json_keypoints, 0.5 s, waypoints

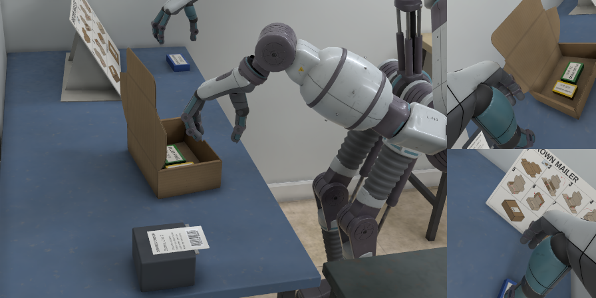R 508 -499 135, 0 0 -100, 100 6 0, 94, tips 21 1 153, 30 115 154, 6 115 154. L 615 326 208, -1 0 -100, -88 47 1, 62, tips 21 -17 153, 30 -99 155, 6 -99 154. Base. Camera 1015 1541 877, -28 -83 -49, -95 29 6
{"right": {"points": [508.7, -498.8, 255.2, 451.7, -501.9, 135.3, 565.1, -495.6, 135.0], "thumb": [21.5, 1.0, 153.4], "index": [30.3, 114.7, 154.3], "middle": [5.9, 115.4, 154.2]}, "left": {"points": [616.4, 325.9, 327.9, 578.9, 345.4, 208.4, 651.5, 307.1, 207.5], "thumb": [21.3, -16.7, 153.1], "index": [29.9, -99.3, 154.5], "middle": [5.7, -99.1, 154.3]}, "base": [0.0, 0.0, 0.000]}

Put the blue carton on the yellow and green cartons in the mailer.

{"right": {"points": [489.1, -570.3, 224.3, 432.1, -572.6, 104.4, 545.7, -567.6, 104.2], "thumb": [21.6, 1.0, 152.9], "index": [30.3, 114.7, 154.2], "middle": [6.0, 115.5, 154.1]}, "left": {"points": [616.4, 325.7, 328.1, 578.7, 345.4, 208.5, 651.6, 307.0, 207.6], "thumb": [21.4, -16.2, 153.1], "index": [29.7, -99.8, 154.5], "middle": [5.7, -99.2, 154.2]}}
